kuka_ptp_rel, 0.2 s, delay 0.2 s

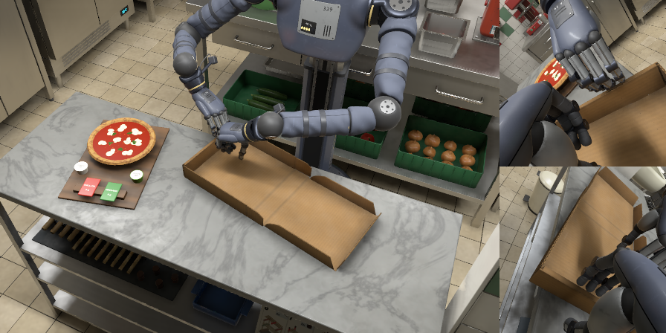R joints 7 48 -11 120 76 -79 -40, 400 -222 77, 0 0 -100, 31 95 0, 44, tips 15 17 124, 21 76 126, 4 76 125, -12 77 122, -28 79 109. L joints 65 12 -80 78 97 -49 -46, 490 -133 89, -2 -21 -98, 12 97 -21, 18, tips 13 -3 125, 20 -35 107, 5 -37 105, -10 -36 102, -21 -39 60. Torso joints 769. Base. Camera 1467 341 1149, -64 -26 -72, -39 92 1

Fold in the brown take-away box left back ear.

R: PTP_REL {A1 -0.49, A2 0.23, A3 0.45, A4 -0.11, A5 0.41, A6 0.24, A7 -0.47}
R: GRIP(44.0)
L: PTP_REL {A1 0.10, A2 -0.33, A3 -0.18, A4 -0.11, A5 -0.27, A6 0.05, A7 0.37}
L: GRIP(18.9)
